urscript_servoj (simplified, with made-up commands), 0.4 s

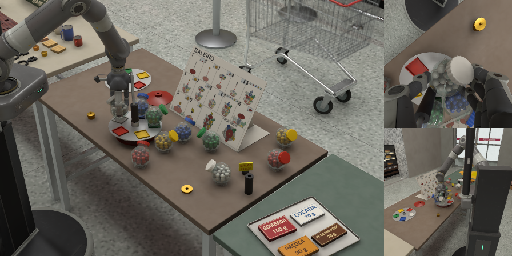R joints -28 49 34 113 -55 41 -37, 325 394 118, -4 -4 -100, -46 89 -2, 71, tips 0 -50 176, 30 36 177, 0 44 178, -30 33 178. Torso joints 892. Base. Camera 1481 -1409 1493, -33 75 -58, 92 40 -1
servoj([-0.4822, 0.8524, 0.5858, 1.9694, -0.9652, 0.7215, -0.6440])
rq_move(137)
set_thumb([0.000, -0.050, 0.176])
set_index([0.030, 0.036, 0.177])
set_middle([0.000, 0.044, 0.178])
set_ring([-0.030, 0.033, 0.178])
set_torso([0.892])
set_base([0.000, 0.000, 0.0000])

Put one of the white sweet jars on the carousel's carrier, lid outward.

servoj([-0.5050, 0.8729, 0.5579, 1.9643, -0.9795, 0.6930, -0.5987])
rq_move(161)
set_thumb([0.000, -0.024, 0.171])
set_index([0.030, 0.023, 0.175])
set_middle([0.000, 0.031, 0.176])
set_ring([-0.030, 0.018, 0.175])
set_base([0.000, 0.000, -0.0001])
